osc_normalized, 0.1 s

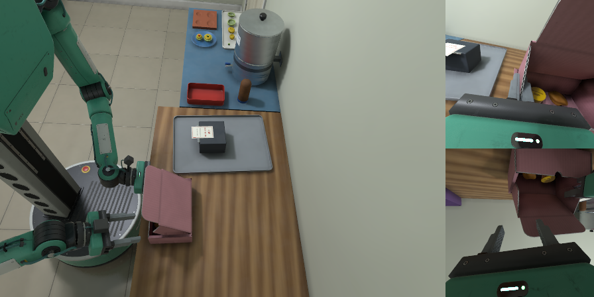R 457 -269 198, 82 39 -41, -48 87 -12, 66. L 508 -47 96, 98 17 -14, 17 -98 0, 3. Base. Camera 673 -495 1043, 1 55 -84, 99 12 9

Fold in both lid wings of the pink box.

[0.023, 0.018, 0.128, -0.121, 0.029, 0.137, -0.20, 0.000, 0.000, 0.000, 0.000, 0.000, 0.000, 0.94, 0.000, 0.000, 0.000]
